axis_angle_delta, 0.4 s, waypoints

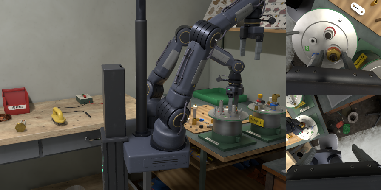R 413 -162 495, 0 0 -100, 0 -100 0, 110. L 485 83 187, 0 0 -100, 77 64 0, 54. Base. Camera -293 -1360 655, 19 95 -25, 98 -20 -1

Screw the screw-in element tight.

right position: 0.0 0.0 0.0; rotation: -0.34 -0.94 0.03 0.1
left position: 0.0 0.0 -0.1; rotation: -0.01 -0.99 -0.13 0.4; gripper: 1.1
base: 0.0 0.0 0.0
